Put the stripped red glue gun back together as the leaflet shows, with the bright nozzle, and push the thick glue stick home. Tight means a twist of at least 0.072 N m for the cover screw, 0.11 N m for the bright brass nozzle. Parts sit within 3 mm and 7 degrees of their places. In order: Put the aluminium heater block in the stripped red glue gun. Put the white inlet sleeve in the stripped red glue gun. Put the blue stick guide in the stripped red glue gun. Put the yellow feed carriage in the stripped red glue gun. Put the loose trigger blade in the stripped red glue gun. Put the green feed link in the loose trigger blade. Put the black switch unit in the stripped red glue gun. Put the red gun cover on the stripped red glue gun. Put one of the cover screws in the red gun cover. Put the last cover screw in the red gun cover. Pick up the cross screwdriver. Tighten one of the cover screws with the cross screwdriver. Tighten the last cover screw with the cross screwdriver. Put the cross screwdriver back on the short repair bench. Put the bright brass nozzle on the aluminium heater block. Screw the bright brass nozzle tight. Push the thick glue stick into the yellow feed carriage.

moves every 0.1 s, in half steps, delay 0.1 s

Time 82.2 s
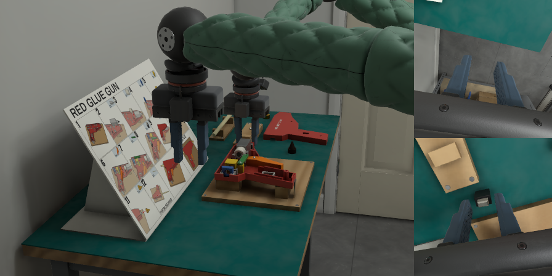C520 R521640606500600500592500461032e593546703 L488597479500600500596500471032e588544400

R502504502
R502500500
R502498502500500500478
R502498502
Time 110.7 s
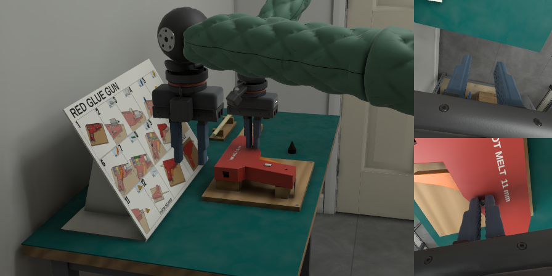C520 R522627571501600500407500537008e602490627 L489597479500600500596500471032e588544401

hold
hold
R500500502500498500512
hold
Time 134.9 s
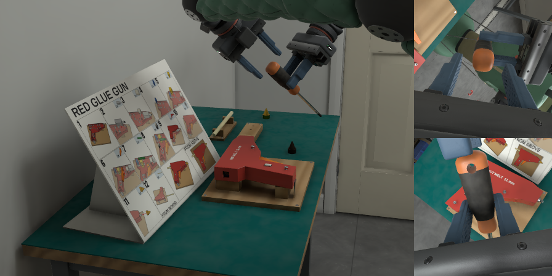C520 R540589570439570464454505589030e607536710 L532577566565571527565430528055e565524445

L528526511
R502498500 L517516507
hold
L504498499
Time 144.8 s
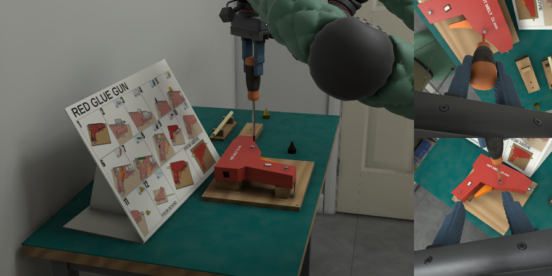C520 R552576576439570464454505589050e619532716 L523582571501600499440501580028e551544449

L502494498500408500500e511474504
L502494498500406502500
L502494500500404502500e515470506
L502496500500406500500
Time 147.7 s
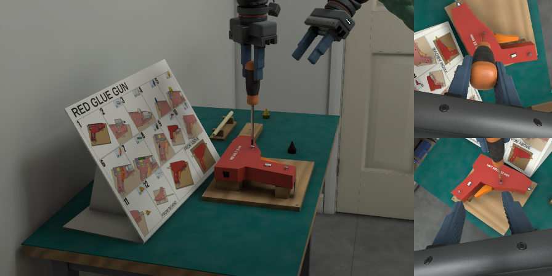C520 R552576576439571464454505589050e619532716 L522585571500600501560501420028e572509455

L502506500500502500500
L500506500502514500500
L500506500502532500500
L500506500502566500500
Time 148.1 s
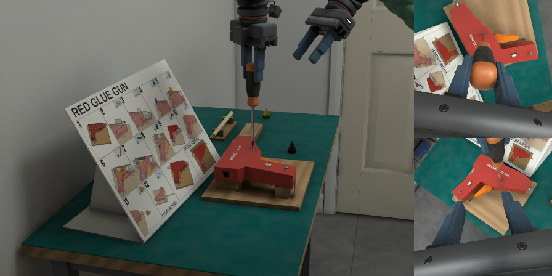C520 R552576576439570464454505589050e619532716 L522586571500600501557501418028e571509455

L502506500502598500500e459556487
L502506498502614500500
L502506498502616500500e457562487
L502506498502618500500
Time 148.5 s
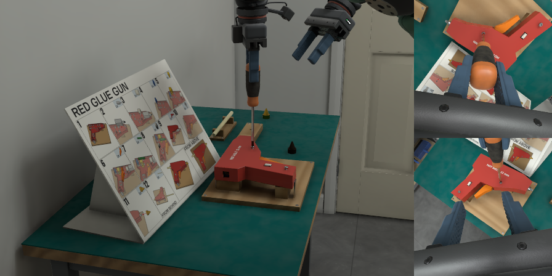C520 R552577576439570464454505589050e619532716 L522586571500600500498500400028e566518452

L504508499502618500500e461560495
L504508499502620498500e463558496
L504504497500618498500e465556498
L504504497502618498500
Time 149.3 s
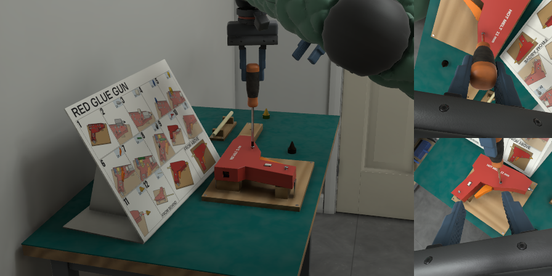C520 R552576576439570464454505589050e619532716 L522586571500600499401501517028e554537449

L502504498500616498500e474550504
L502504498500620498500
L502506498500620498500e476548504
L504504497500618498500
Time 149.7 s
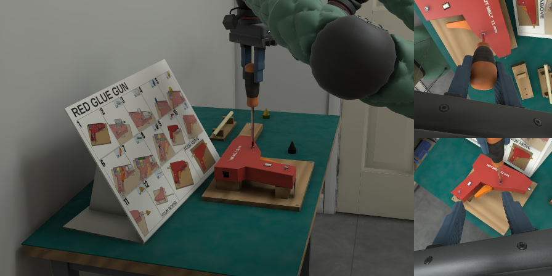C520 R552576576439570464454505589050e619532716 L522586571499600498448501586028e550546449

L502504498500618498500e479546506
L501504496500620498500
L501506496500620498500e483544505
L502504498498616500500
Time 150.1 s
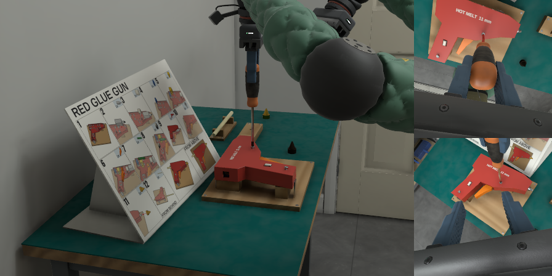C520 R552576576439570464454505589050e619532716 L522586571498600499532501595028e547554449

L502504498498610500500
L502504498498584500500e487534506
L501504496500558500500
L502504498498532500500
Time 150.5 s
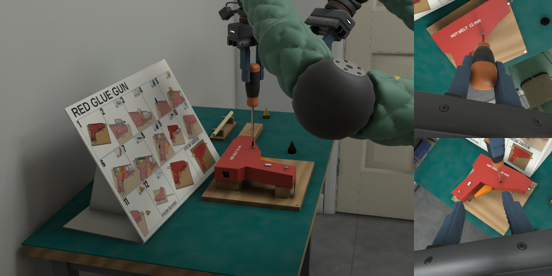C520 R552576576439570464454505589050e619532716 L522586571499600501588501548028e544560450

hold
hold
hold
L501496496500486500500
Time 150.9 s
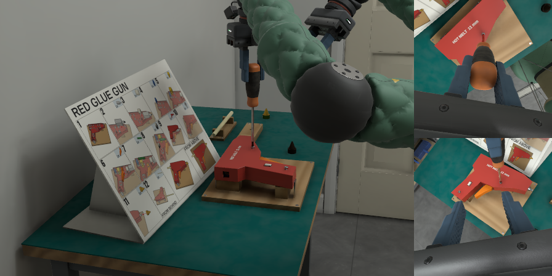C520 R552576576439570464454505589050e619532716 L522586571499600501594501535028e544561450

L501490496500466500500
L502488498500432500500e505478503
L504490497498402500500e509468503
L504494499498388502500e509468503
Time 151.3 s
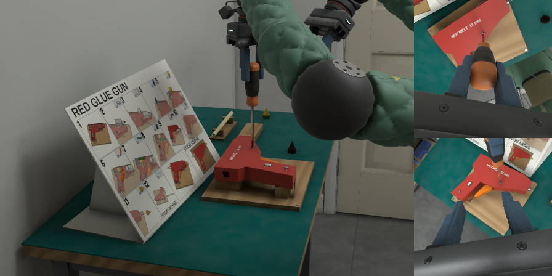C520 R551577576439571464454505589050e619532716 L522586570499600500582501558028e545559450

L502496500500384502500
L502496500502384500500e511470502
L502498498502386500500
L502496498500384500500
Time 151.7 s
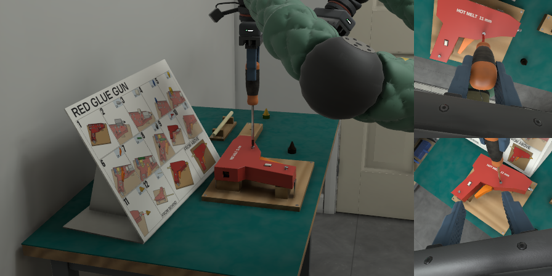C520 R552576576439571464454505589050e619532716 L522585571499600499513501599028e548551449

L504496499500384500500e511470504
L502496500502384502500
L502496500500386502500e513468504
L502498498500384500500
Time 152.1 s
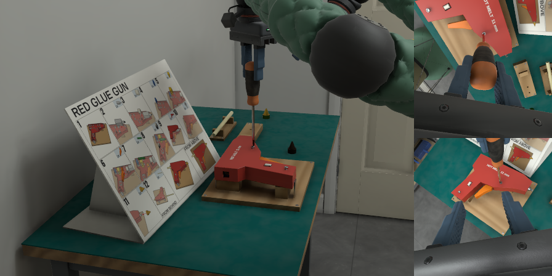C520 R552576576439570464454505589050e619532716 L522585571500600499434501575028e551543449

L502496500502386500500e515466506
L502498500502384500500
L504496499500386500500e518464509
L502496498500384500500
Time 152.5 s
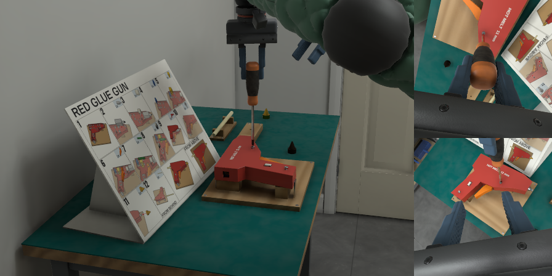C520 R552576576439571464454505589050e619532716 L522585571501600500400501499028e555535449

L502496500500380500500e520460511
L502496500500378500500
L502496498500382500500e523456514
L502498498500380500500
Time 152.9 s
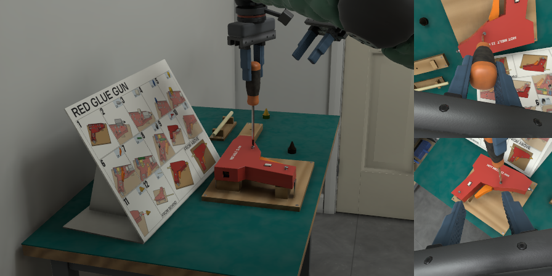C520 R552576576439570464454505589050e619532716 L522585571502600501436502423028e561526450

L502498498500380502500
L502500498500378500500e527452526
L502504498500380500500
L502506498500400500500
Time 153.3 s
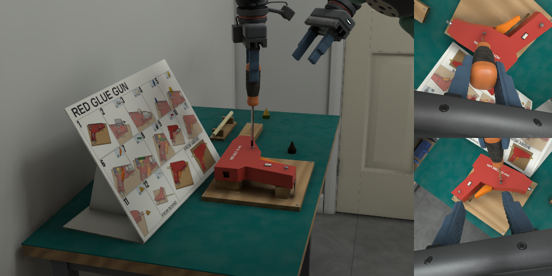C520 R552576576439571464454505589050e619532716 L522586571501600502518502402028e568515452

L500506500498462502500
L500502500500522502500
L500502498500578500500e466544492
L500502498502608500500
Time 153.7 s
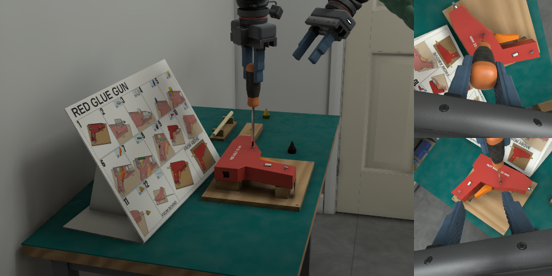C520 R552576576439570464454505589050e619532716 L523586571500600501550501413028e571511455

L502502498502624502500e455564485
L502502498502626502500
L502502498502626502500e458564489
L502502500502622500500
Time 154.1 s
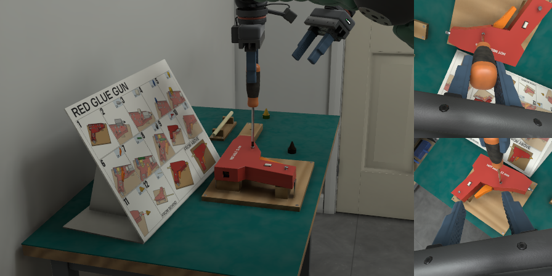C520 R552576576439571464454505589050e619532716 L522586571501600500470500405028e564521451

L502502500502622500500e463560496
L502502498502618500500
L504502497502620500500e467556497
L502502498502620498500
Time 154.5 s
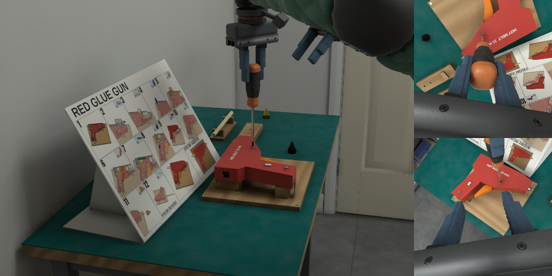C520 R552577576439570464454505589050e619532716 L522586571501600499408500461028e558531450

L502502498502618498500e470554501
L502502498502618498500
L504502497500620498500e474550502
L504502497500618498500
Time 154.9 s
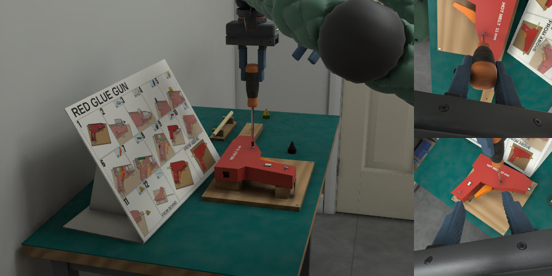C520 R552576576439571464454505589050e619532716 L522586571500600498410501544028e553540449

L504502497500618498500e476548504
L501502496500620498500
L501502496500620498500e478548504
L501502496500620498500
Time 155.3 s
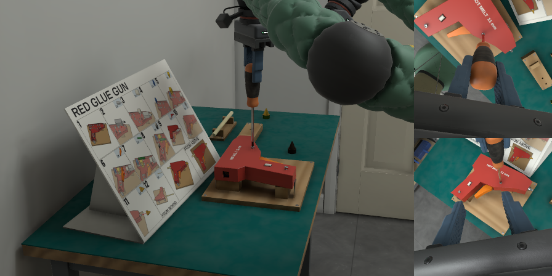C520 R552576576439570464454505589050e619532716 L523586571498600498473501596028e549548449

L501502496500616498500e481544507
L501502496498616498500
L501502496498618500500e483542507
L501502496498620500500
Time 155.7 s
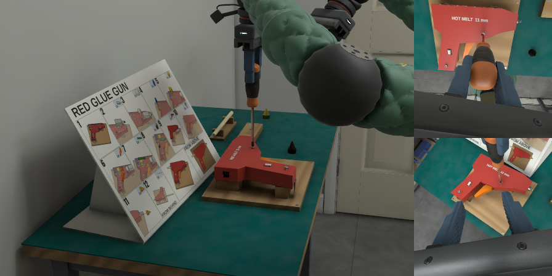C520 R552576576439570464454505589050e619532716 L522586571498600500554501584028e546555449

L499502496498590500500
L499502496498546500500
hold
L501502496
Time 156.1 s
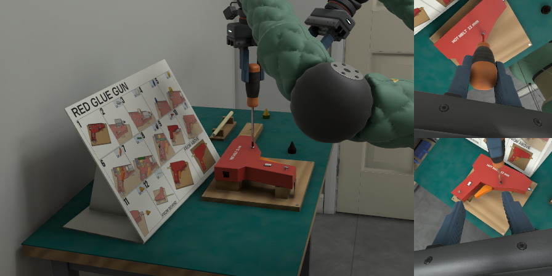C520 R552576576439570464454505589050e619532716 L522586571499600501593501536028e544561450

hold
L501498496500494500500e500498502
L499492496500480500500
L501488496498452500500
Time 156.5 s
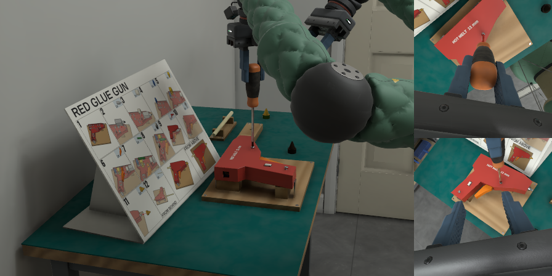C520 R552576576439570464454505589050e619532716 L522586571499600501593501537028e544561450

L504488497498416502500
L504492497498392502500e509470503
L502496498500384500500e510468500
L502496500502384500500
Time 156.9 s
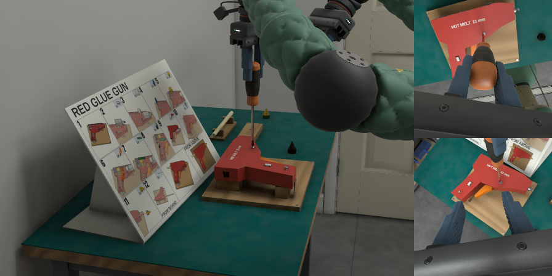C520 R552576576439571464454505589050e619532716 L522585570498600499561502579028e546555450

L502496500502382502500e509474503
L502498500502386500500
L502496498500384500500e513468504
L502496498500384500500
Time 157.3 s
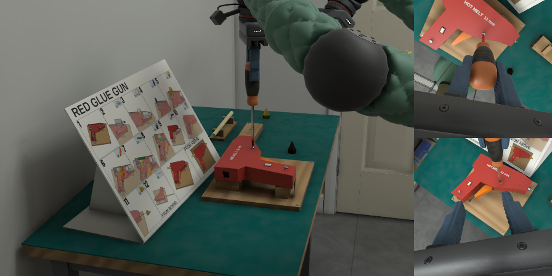C520 R552576576439571464454505589050e619532716 L522585571499600499480501598028e549548449

L504494499500384502500e513466506
L504496499502384502500
L502498500502384500500e515466506
L502498500500386500500
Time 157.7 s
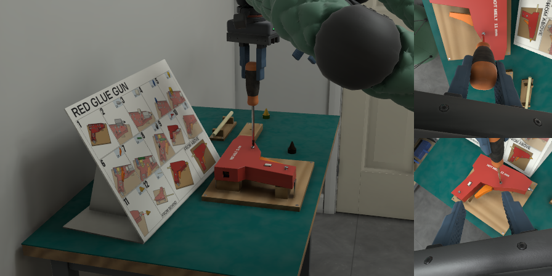C520 R552576576439570464454505589050e619532716 L523585571500600499413501550028e553540449

L502496500500386500500e516464509
L502496500500384500500
L502496498500382500500e518462509
L502496498500380502500
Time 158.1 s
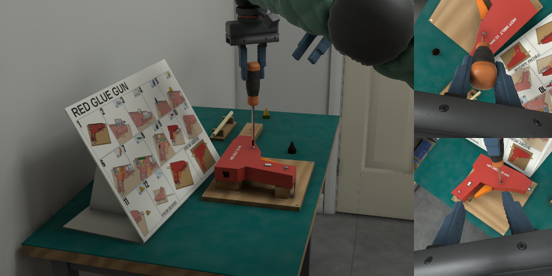C520 R552576576439570464454505589050e619532716 L522585571502600500405501468028e557532450

L502496498500380502500e522458512
L502496498500378500500
L502498500502380500500e526454520
L500500500500380500500
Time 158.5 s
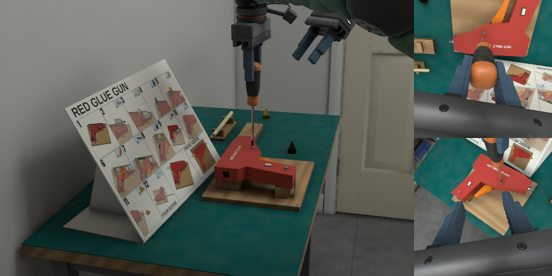C520 R552576576439570464454505589050e619532716 L522585571501600501465501406028e563522451

L502502498500378500500
L502508498500384500500e527456528
L502506498500428502500
L500502500500492502500
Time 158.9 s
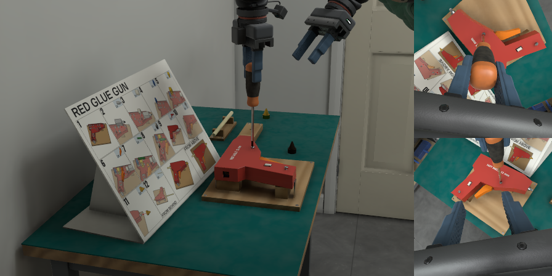C520 R552576576439570464454505589050e619532716 L522586570501600502549501413028e571511454

L500502498500554500500
L500502498500596500500
L502502498502618502500e455562483
L502502498502624502500
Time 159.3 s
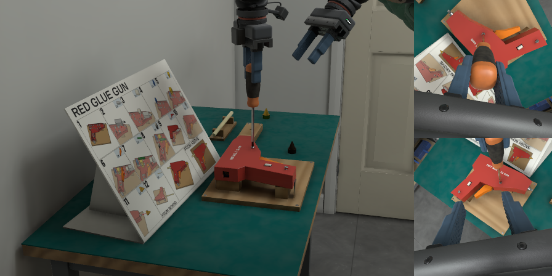C520 R552577576439571464454505589050e619532716 L522586571501600500515500401028e566517453

L502502498502624502500e458564489
L502502500502624500500
L502502500502624500500e461560495
L502502498502620500500
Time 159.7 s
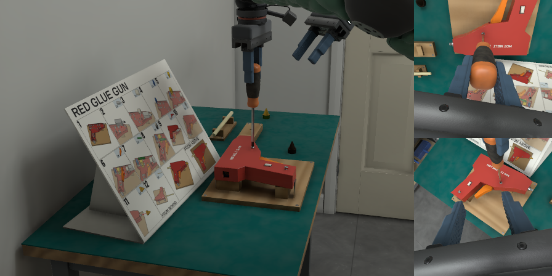C520 R552576576439570464454505589050e619532716 L522586571501600499441500420028e561525451

L504502497502620498500e467558496
L504502497502616498500
L504502497502616498500e470552501
L502502498502618498500
